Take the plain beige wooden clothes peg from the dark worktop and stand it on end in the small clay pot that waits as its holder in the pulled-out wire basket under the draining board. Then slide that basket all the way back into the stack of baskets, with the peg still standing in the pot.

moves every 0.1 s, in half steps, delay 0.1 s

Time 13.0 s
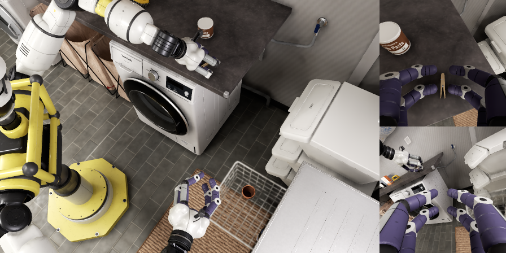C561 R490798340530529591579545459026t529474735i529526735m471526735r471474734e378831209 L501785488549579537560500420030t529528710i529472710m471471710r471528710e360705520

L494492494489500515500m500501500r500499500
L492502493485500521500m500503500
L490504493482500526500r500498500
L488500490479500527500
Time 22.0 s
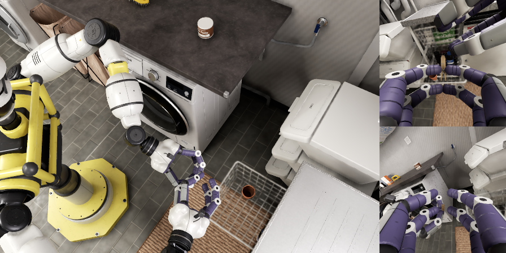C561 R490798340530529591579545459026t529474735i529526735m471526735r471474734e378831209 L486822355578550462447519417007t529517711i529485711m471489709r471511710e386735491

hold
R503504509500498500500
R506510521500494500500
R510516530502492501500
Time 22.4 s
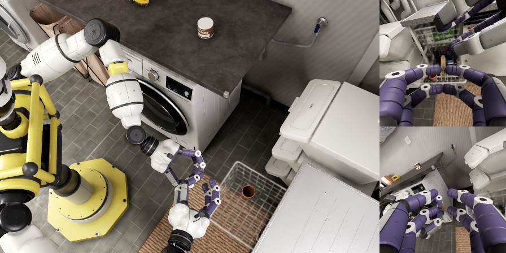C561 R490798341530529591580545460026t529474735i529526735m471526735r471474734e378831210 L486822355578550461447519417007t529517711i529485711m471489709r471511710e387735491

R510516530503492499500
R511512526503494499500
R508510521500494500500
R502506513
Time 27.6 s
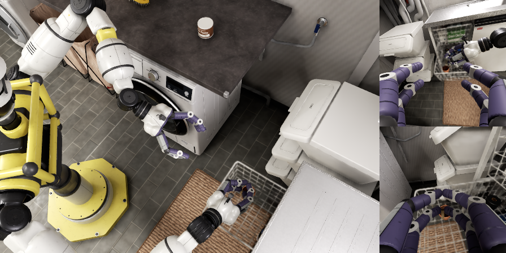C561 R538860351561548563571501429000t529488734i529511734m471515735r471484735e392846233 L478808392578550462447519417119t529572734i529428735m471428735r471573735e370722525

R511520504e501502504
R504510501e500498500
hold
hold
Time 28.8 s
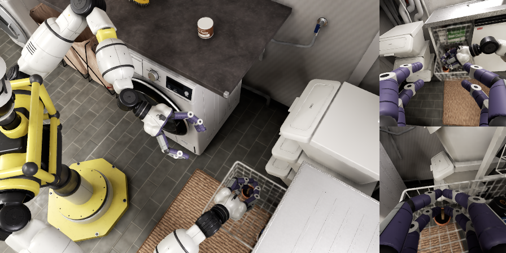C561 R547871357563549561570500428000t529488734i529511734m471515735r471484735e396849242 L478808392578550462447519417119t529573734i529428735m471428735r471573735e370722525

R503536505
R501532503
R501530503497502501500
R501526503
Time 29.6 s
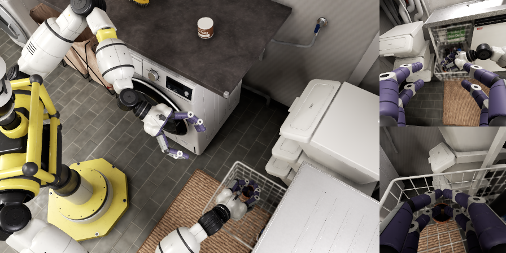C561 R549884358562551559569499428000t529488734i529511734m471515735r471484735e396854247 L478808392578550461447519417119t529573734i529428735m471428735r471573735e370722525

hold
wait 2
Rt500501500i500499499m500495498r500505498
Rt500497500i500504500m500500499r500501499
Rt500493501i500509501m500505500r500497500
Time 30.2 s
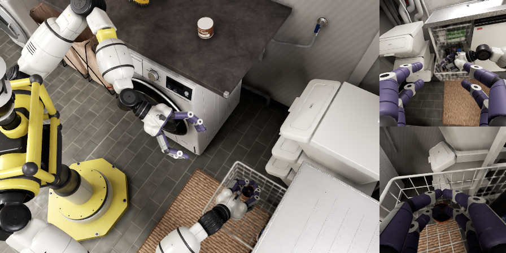C561 R549885358562551559569499428000t529488734i529511734m471515735r471484735e396854247 L478808392578550461447519417119t529573734i529428735m471428735r471573735e370722525

Rt500492501i500510501m500506500r500495500
Rm500506500r500495500
Ri500503500m500503500r500497500
Rr500499500
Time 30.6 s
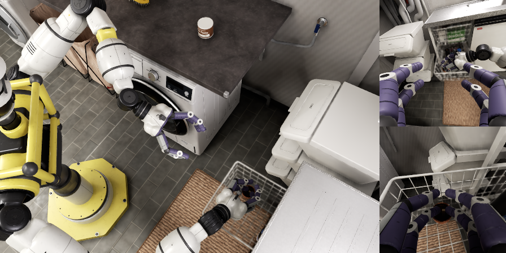C561 R549885358562551559569499428015t529480735i529520735m471520735r471479735e396854247 L478808392578550461447519417119t529573734i529428735m471428735r471573735e370722525

hold
hold
R500498500
R500492500
R500482500e506488494
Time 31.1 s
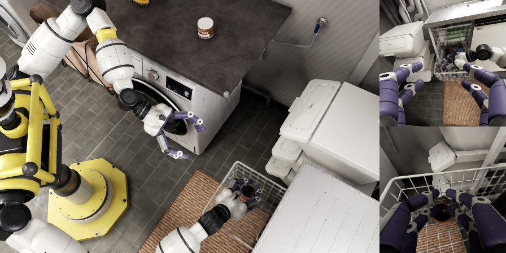C561 R549885358562551559569499428016t529479735i529521735m471521735r471478735e396854247 L478808392578550461447519417119t529573734i529428735m471428735r471573735e370722525

R499468497
R495454494
R487440488
R477426478
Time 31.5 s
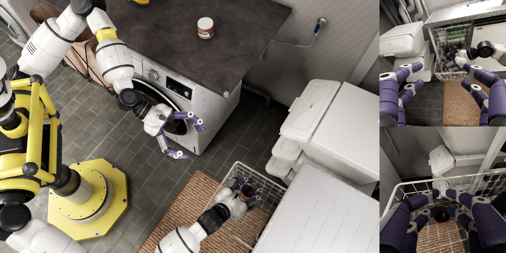C561 R548877358563551559569499428016t529479735i529521735m471521735r471478735e397851245 L478807392578550461447519417119t529573734i529428735m471428735r471573735e370722525

R465418472499502502500
R453414475501504503500e486470452
R435426486499512502500e479482454
R417454504499522502500e471506466
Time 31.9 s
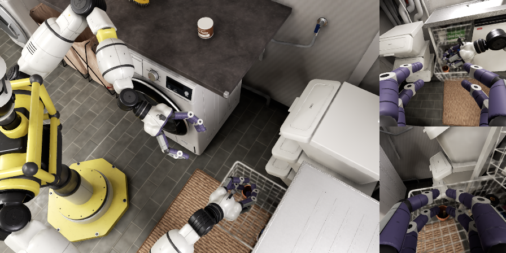C561 R540860352565551556566499425016t529479735i529521735m471521735r471478735e395846237 L478808392578550461447519417119t529573734i529428735m471428735r471573735e370722526

R402480520499530502500
R398490525500536500500
R399492528501536498500t500502499i500497499m500497499r500503499
R401494530501536498500t500505498i500493498m500493498r500507498
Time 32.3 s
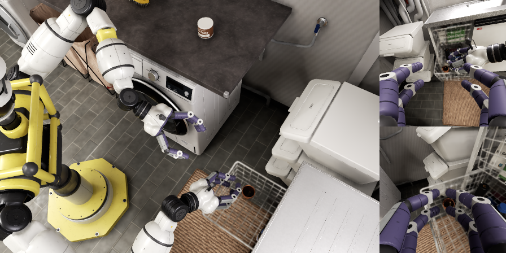C561 R520855355576552540548499412016t529479735i529521735m471521735r471478735e389851233 L478807392578550461447518417120t529573734i529428735m471428735r471573735e370723526

R401494528501538498500t500502499i500498499m500498499r500502499e495556557
R401494528501538498500t500503499i500496498m500496498r500504498e503552570
R406504525501536496500t500498501i500502501m500502501r500498501e502556576
R415528524501534498500t500501500i500497500m500498500r500502500e493560577
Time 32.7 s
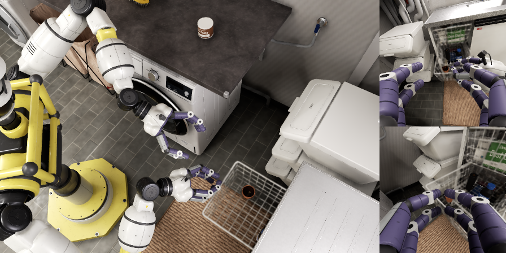C561 R499853359585549520523500403008t529483733i529516733m471517733r471483733e386863243 L478807392578550461447519417120t529573734i529428735m471428735r471573735e370722525

R436554518501526498500t500503499i500494499m500494499r500506499e481556561
R468572509498516499500t500499501i500502501m500501501r500499501e470542528
R494584500e466530502
R505580497e468520488
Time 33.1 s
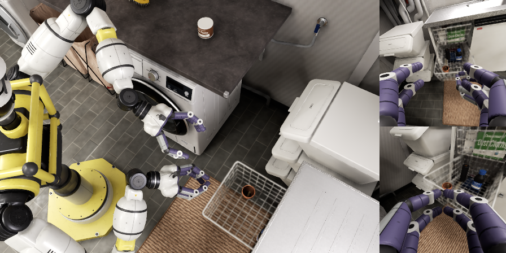C561 R489864361588547507508500400007t529483734i529515734m471515733r471484733e382874254 L478808392578550461447519417120t529573734i529428735m471428735r471573735e370722525

R508566494e474514484
R514542490e484504483
R514518490m500501500e494498486
hold
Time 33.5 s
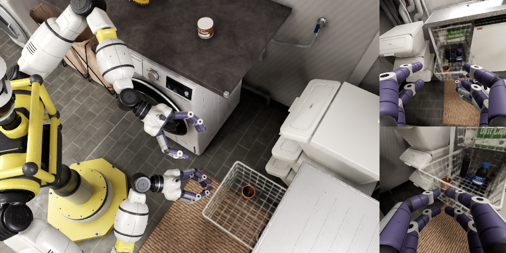C561 R491875359588547506507499400012t529481735i529518735m471518734r471482734e376878252 L478808392578550461447519417120t529573734i529428735m471428735r471573735e370722525

R501502498
hold
hold
R508502496
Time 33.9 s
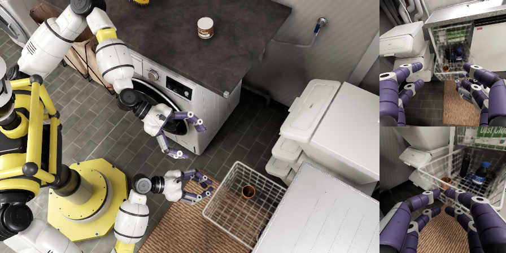C561 R492876359588547507508500400012t529481735i529519735m471519734r471482734e376877251 L478807392578550461447519417120t529573734i529428735m471428735r471573735e370722525

R513502491503500499500
R516502488
R516502488
R518500489
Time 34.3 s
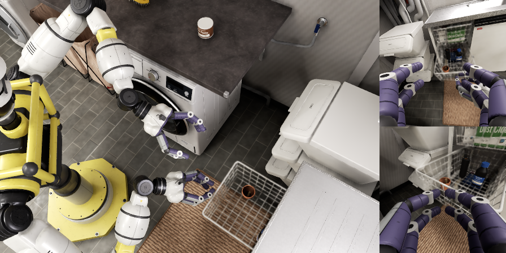C561 R494876357588547507508501400012t529481735i529519735m471519734r471482734e376877250 L478808392578550461447519417120t529573734i529428735m471428735r471573735e370722525

R521500488
R529500480e507486485
R541500469e508480480
R552500460i500503501e508478475
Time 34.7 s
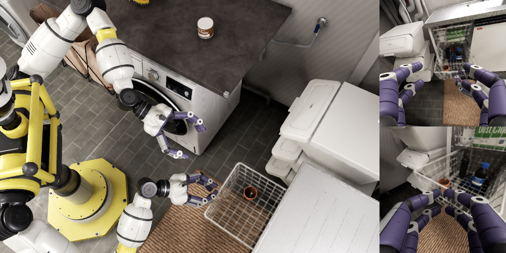C561 R499876354588547507508500400010t529481735i529516734m471519734r471482734e377875248 L478808392578550461447519417120t529573734i529428735m471428735r471573735e370722525

R560500456i500504501e506476475
R564500455i500505502e508476475
R565500453i500506502e508476475
R563500452i500506502e507478477
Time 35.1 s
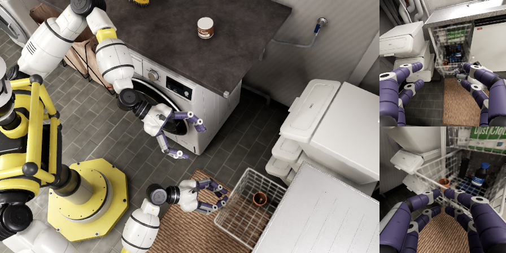C561 R512876345588547507508500400009t529481735i529516733m471519734r471482734e378871243 L478807392578550461447519417120t529573734i529428735m471428735r471573735e370722525

R560502454i500506502e508478481
R561502452i500507503e508478481
R563500451e509478484
R563500452e510480486
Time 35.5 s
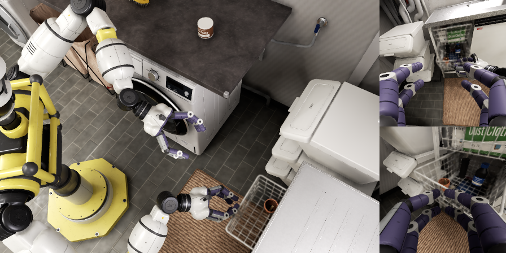C561 R525876336588547507508500400011t529481735i529518734m471519734r471482734e380866240 L478808392578550462447519417120t529573734i529428735m471428735r471573735e370722525

R563500452i500506502e512480489
R561500452e511480491
R561502452e513480493
R560502454e513482493
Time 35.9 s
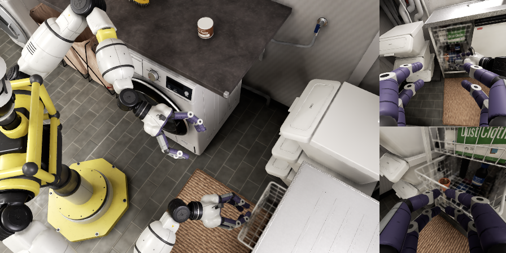C561 R537876326588547507508500400012t529481735i529519735m471519734r471482734e383862238 L478807392578550462447519417120t529573734i529428735m471428735r471573735e370722525

R555502458e514484496
R544500465
R534500473
R528500477i500504501
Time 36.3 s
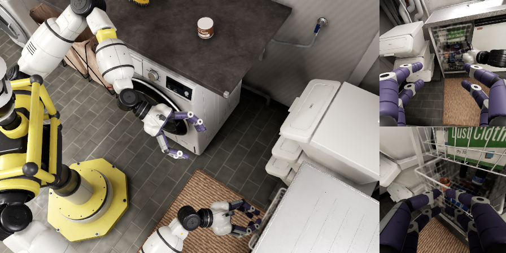C561 R548876319588547507508501400013t529481735i529520735m471519734r471482734e386858237 L478807392578550462447519417120t529573734i529428735m471428735r471573735e370722525

R525500480
R524500482i500503501
R521500486
R514500490
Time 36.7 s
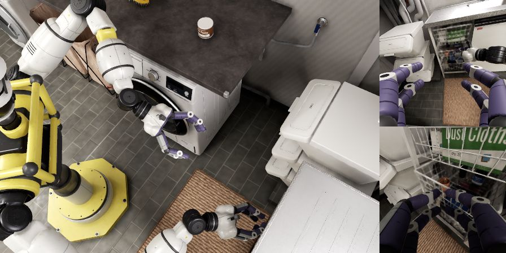C561 R553876315588547507508501400013t529481735i529520735m471519734r471482734e387857237 L478807392578550462447519417120t529573734i529428735m471428735r471573735e370722525

Ri500502500
hold
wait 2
R503500499i500501501
R506500495i500500501
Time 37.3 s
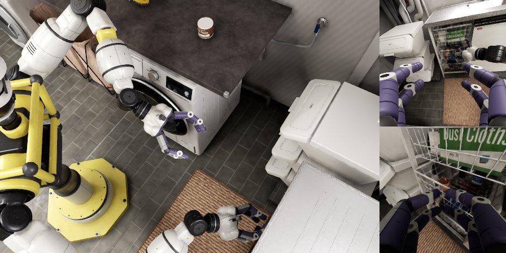C561 R554876314588547507508501400014t529481735i529521735m471519734r471482734e388857237 L478808392578550461447519417120t529573734i529428735m471428735r471573735e370722525

R508500494
R508500494
R508500496i500501500
R508500496
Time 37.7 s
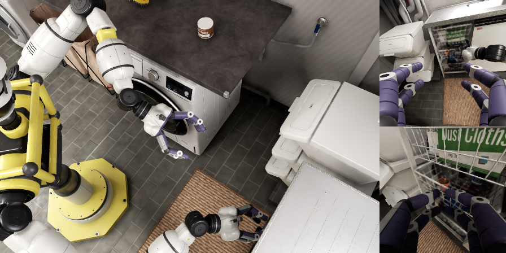C561 R556876313588547507508501400012t529481735i529519735m471519734r471482734e388856237 L478808392578550461447519417120t529573734i529428735m471428735r471573735e370722525

R508502496i500501500e504492499
R508502494
R508500494
R508500494
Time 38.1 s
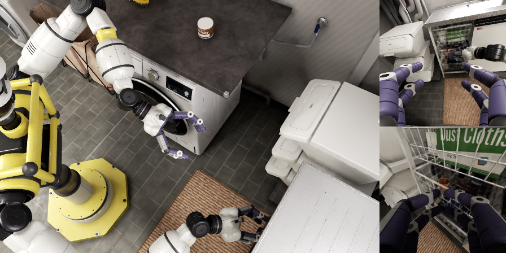C561 R557876312588547507508501400010t529481735i529517733m471519734r471482734e389855237 L478807392578550461447519417120t529573734i529428735m471428735r471573735e370722525

R508500494i500505502
R511502493
R511502493i500508504
R511502491i500510505
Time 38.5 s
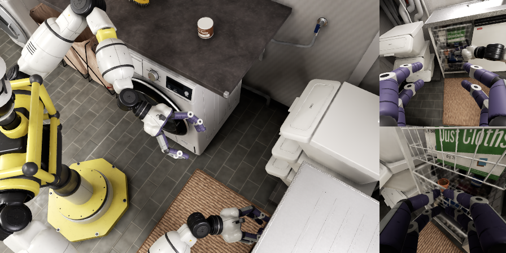C561 R558876311588546507508501400006t529481735i529512732m471519734r471482734e389855238 L478807392578550461447519417120t529573734i529428735m471428735r471573735e370722525

R511504491i500513505
R500502500i500515506
Ri500518507
Ri500518506
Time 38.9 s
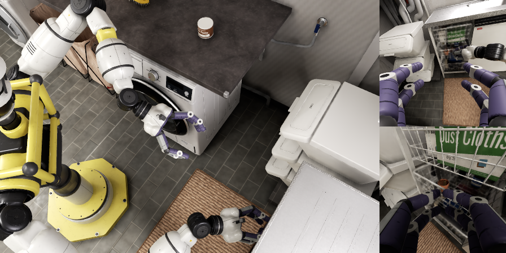C561 R558876312588546507508500400007t529481735i529514733m471519734r471482734e389855238 L478808392578550461447519417120t529573734i529428735m471428735r471573735e370722525

Ri500516505
Ri500517505
Ri500517505
R499506496i500518506
R489506501i500518506
R478506510i500518505
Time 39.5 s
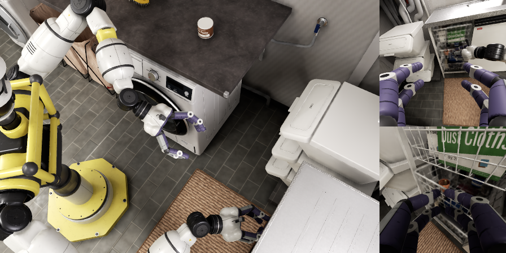C561 R557876313588546507508500400011t529481735i529518735m471519734r471482734e389855238 L478807392578550461447519417120t529573734i529428735m471428735r471573735e370722525

R463504524i500515504
R449496537i500508502e486512498
R435482547i500493498e489510496
R429472554t500491500i500495496m500508500r500491500e492510500 L500500500
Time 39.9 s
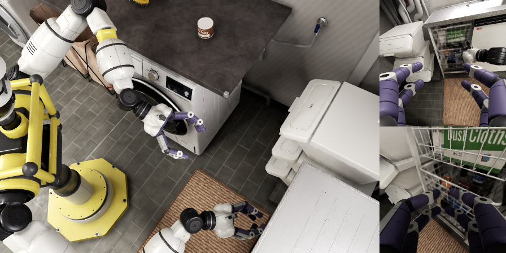C561 R548875318588547507508501400027t529481735i529533739m471519734r471482734e386858237 L478807392578550461447519417120t529573734i529428735m471428735r471573735e370722525

R431464554t500480500i500508496m500520500r500479500e496510505
R432460552t500473500i500523498m500531500r500469500e500506506
R440462544t500471500i500528499m500531500r500469500e502502507
R454474534e504502508 L500500500
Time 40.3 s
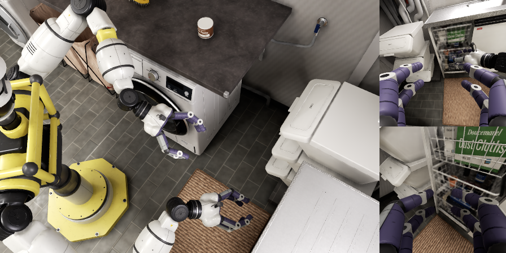C561 R534867328588546507508501400062t529457735i529544735m471543735r471457735e385860237 L478807392578550461447519417120t529573734i529428735m471428735r471573735e370723525

R469482526
R480488517
R491494508
hold
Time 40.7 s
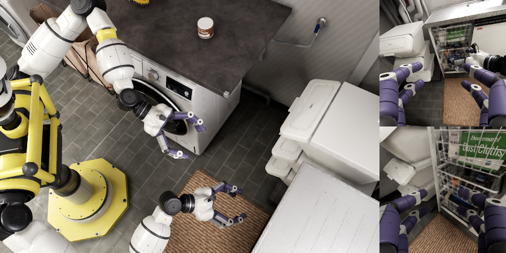C561 R528864333588547507508501400090t529443735i529558735m471557734r471442734e385860238 L478808392578550461447519417120t529573734i529428735m471428735r471573735e370722525

hold
hold
hold
hold
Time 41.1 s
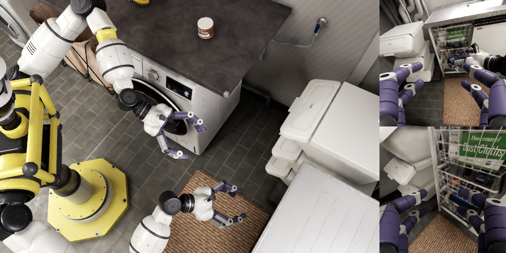C561 R528864333588547507508501400090t529443735i529558734m471558734r471442734e385860238 L478808392578550461447519417120t529573734i529428735m471428735r471573735e370722525

hold
hold
hold
hold
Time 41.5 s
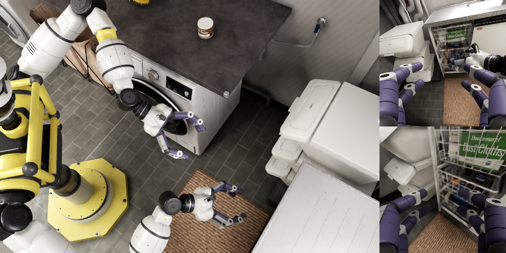C561 R528864333588547507508501400090t529443735i529558734m471558734r471442734e385860238 L478808392578550461447519417120t529573734i529428735m471428735r471573735e370722525

hold
hold
hold
hold
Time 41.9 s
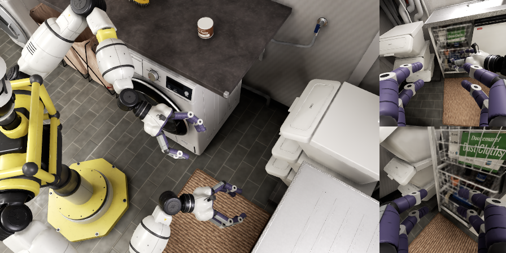C561 R528864333588547507508501400090t529443735i529558734m471558734r471442734e385860238 L478808392578550461447519417120t529573734i529428735m471428735r471573735e370722525

hold
hold
hold
hold
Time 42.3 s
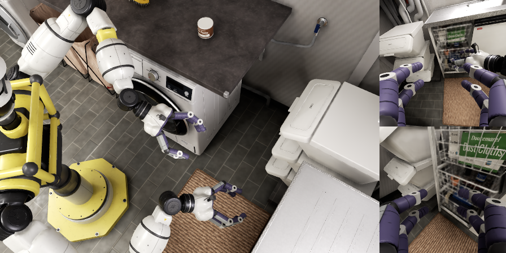C561 R528864333588547507508501400090t529443735i529558734m471558734r471442734e385860238 L478808392578550461447519417120t529573734i529428735m471428735r471573735e370722525

done
